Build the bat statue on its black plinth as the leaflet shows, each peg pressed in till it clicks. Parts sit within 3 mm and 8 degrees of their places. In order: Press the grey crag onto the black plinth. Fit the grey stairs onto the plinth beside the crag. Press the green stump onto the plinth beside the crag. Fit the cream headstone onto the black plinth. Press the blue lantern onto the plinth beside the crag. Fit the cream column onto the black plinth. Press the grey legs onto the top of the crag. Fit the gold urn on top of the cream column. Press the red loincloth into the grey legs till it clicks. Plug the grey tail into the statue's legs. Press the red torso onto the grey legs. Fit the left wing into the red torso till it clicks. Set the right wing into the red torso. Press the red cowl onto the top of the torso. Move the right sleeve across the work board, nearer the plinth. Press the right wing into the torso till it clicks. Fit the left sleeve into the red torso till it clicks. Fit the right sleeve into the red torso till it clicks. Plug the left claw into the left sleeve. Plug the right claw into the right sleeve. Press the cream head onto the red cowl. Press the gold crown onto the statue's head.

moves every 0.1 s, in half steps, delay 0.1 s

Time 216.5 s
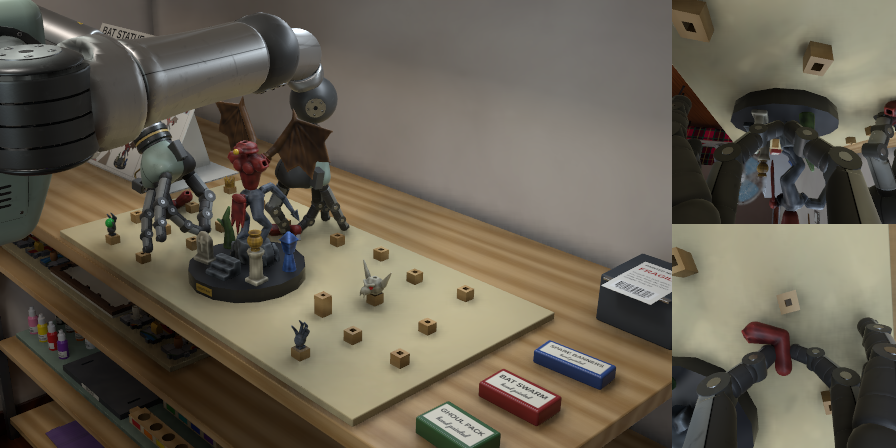C523 R485650609485598512585507551010t500484645i523577645m500512646r477589640e477560529 L447641586548578460566498575000t500508644i523410638m500494646r477410638e344556631

Rt500514494m500481492
Rt500506498m500491497
Rt500499500m500499500
Rm500501500
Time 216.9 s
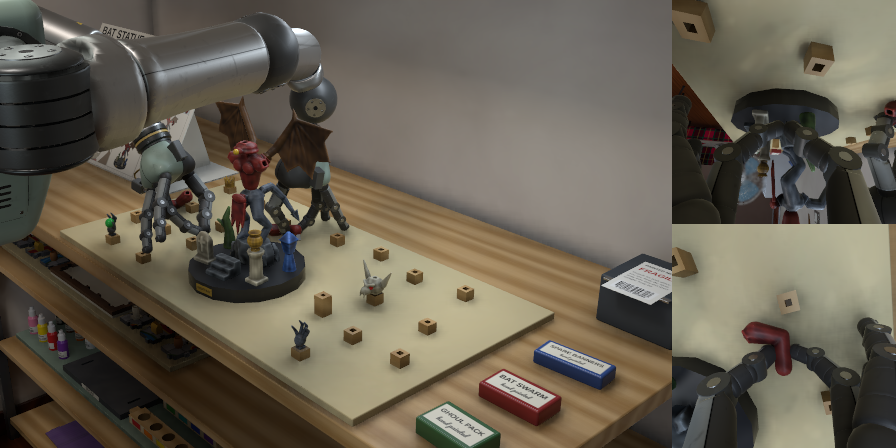C523 R485650609485598511585507552010t500484645i523577645m500512647r477589640e477560530 L447641586548578460566498575000t500508644i523410638m500494646r477410638e344556631

Rt500499500
Rm500501499
Rt500498499m500501499
Rt500494500i500505498m500506500r500503498
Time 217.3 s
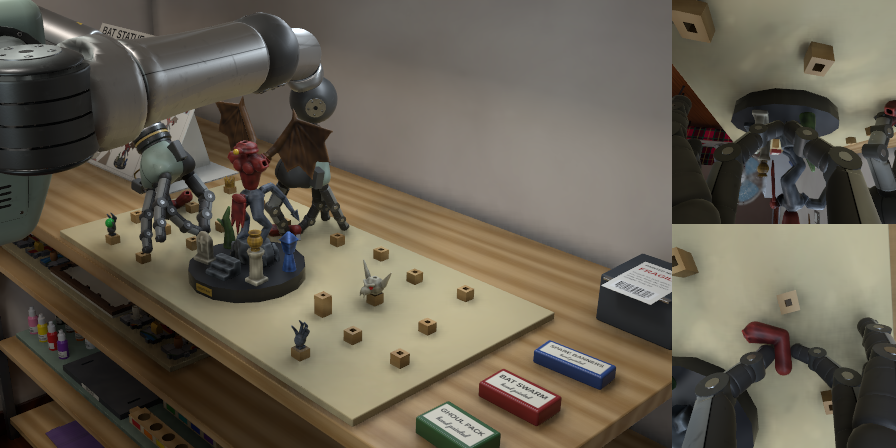C523 R485650609485598511585507552014t500482645i523577645m500514647r477589640e477560530 L447641586548578460566498575000t500508644i523410638m500494646r477410638e344556631

Rt500490500i500514492m500510500r500506495
Ri500519489m500510500r500509493
Rt500495500i500516489r500507495
Rt500499500i500512491m500503500r500507495
